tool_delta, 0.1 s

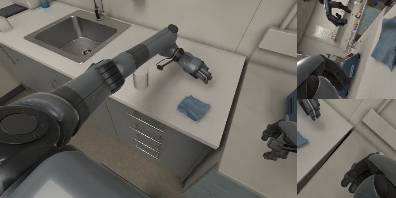R 333 417 160, 0 100 0, 47 0 88, 36, tips 17 20 123, 26 73 125, 6 73 124, -13 41 67. L 242 499 513, 68 73 -2, -45 44 78, 50, tips 17 -13 124, 27 -80 125, 6 -80 124, -13 -40 67. Camera 556, 0 79 62, 100 0 0

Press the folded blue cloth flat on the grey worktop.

R500500500500500500501t500500500i500500500m500500500r500500500 L513494503499508502501t500500500i500500500m500499500r500500500
